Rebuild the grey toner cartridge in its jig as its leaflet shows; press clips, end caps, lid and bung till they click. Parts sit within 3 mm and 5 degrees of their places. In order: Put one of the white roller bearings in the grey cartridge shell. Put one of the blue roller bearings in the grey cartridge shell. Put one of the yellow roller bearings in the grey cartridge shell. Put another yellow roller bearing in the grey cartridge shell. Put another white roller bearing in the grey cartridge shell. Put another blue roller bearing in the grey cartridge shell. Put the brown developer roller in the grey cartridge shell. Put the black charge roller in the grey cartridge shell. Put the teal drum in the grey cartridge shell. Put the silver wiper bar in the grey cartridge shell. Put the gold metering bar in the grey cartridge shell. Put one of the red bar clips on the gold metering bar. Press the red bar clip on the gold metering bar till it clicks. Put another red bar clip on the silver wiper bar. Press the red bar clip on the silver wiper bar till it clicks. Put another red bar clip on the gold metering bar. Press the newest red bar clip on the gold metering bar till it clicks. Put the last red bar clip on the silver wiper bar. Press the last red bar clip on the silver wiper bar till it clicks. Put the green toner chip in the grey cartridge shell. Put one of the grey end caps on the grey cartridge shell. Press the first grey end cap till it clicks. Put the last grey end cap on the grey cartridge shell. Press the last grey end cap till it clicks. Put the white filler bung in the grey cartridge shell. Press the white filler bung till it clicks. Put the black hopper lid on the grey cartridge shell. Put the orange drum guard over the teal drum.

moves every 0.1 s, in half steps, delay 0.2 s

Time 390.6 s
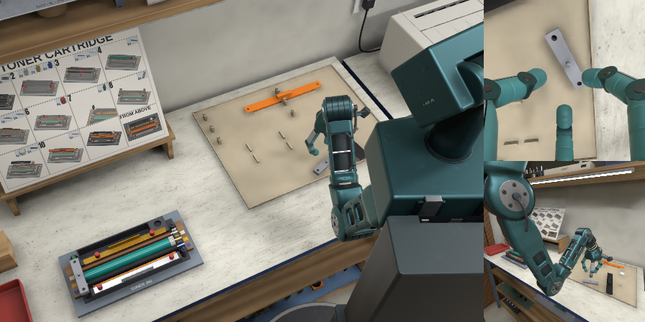C554 R568796480500600499478499402042t500471653i525515653m475515653e575778414

R500508500501502498500
hold
R499498502500500500500
hold
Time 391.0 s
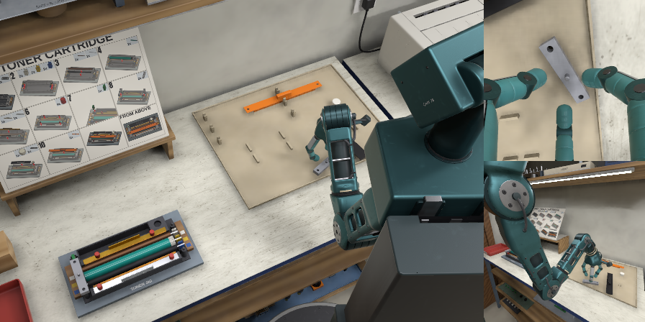C554 R569800480500600500475500403042t500471653i525515653m475515653e576779409

hold
R500512500
R500522500
R500528500
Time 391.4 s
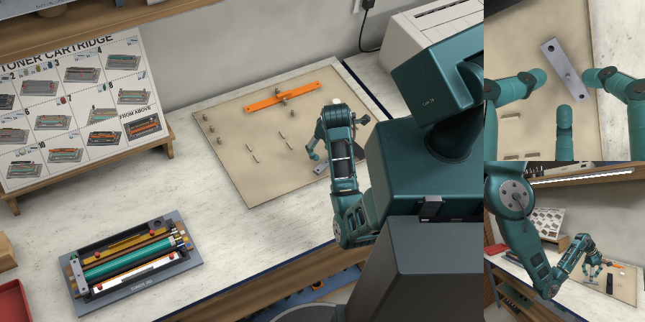C554 R569800480500600500475500403042t500471653i525515653m475515653e576779409

R500530500
R500524500
R500516500
R500508500
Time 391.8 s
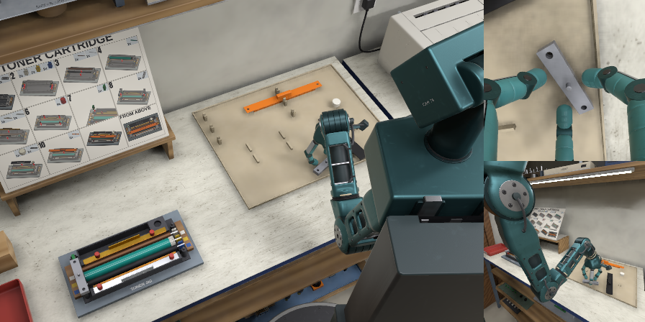C554 R569806480500600500475500403042t500471653i525515653m475515653e577780407

hold
hold
Rt500508500i493496500m503498500
Rm510494500
Rm510494500
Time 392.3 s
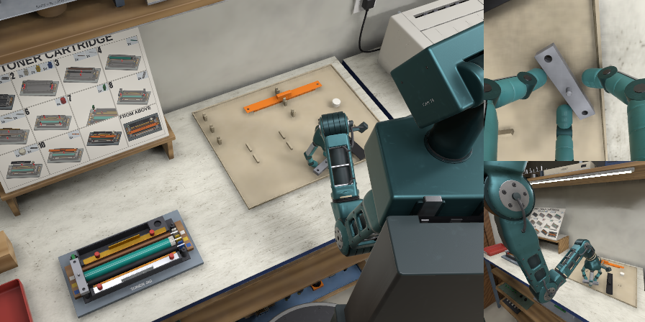C554 R569808480500600500475500403041t500471653i525515653m475515653e577780406

Ri496498499m511494499
Rt500502499i495497499m511494498
Ri494496497m509495497
Rt500502498i492496496m505497496
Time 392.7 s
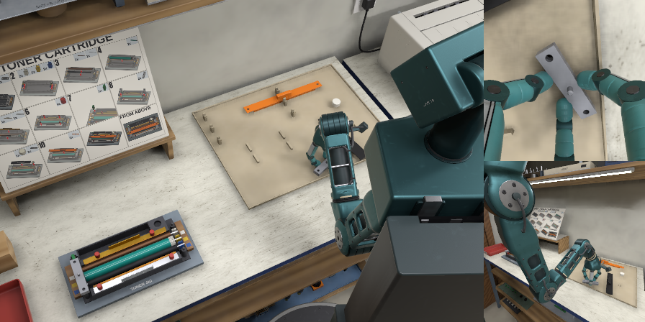C554 R569808480500600500475500403026t500478653i520512653m484509653e577780406

Ri491495496m500500497
Ri490494495m495503498
Ri489494495m494504498
hold
